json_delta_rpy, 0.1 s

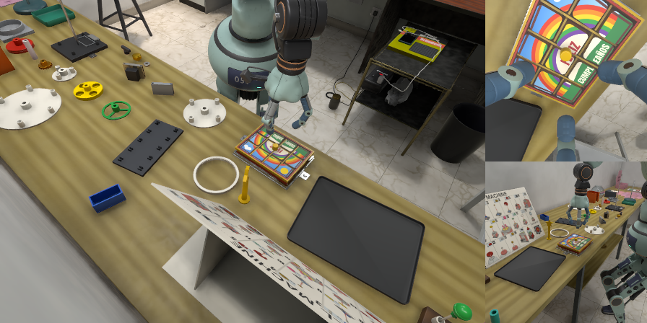R 393 104 134, 0 0 -100, -83 56 0, 60, tips 0 -38 146, 33 19 147, -33 19 146. Base. Camera 919 45 609, -63 -3 -78, -10 99 4

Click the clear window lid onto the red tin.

{"arm": {"position": {"x": -0.1, "y": 0.0, "z": 4.3}}}
